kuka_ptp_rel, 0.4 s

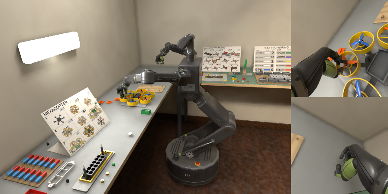R joints 92 86 -64 124 75 -92 54, 400 -393 1009, 1 0 -100, 94 -34 1, 11, tips 17 29 106, 18 65 108, 6 44 74, -10 40 66, -21 39 59. L joints 114 52 -123 99 -92 35 -157, 561 218 885, 6 -3 -100, -88 46 -7, 13, tips 13 -34 124, 24 -62 125, 6 -62 125, -10 -40 66, -22 -39 59. Torso joints 315. Base. Camera -224 1730 1590, 33 -86 -39, -94 -33 -8

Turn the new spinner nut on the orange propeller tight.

R: PTP_REL {A1 0.05, A2 0.15, A3 0.05, A4 0.14, A5 0.08, A6 -0.01, A7 0.01}
R: GRIP(10.5)
L: PTP_REL {A1 0.60, A2 -0.16, A3 -0.23, A4 3.28, A5 -4.08, A6 0.40, A7 5.51}
L: GRIP(14.9)
L: SET_thumb({thumb_x 1.1, thumb_y 0.9, thumb_z 0.9})
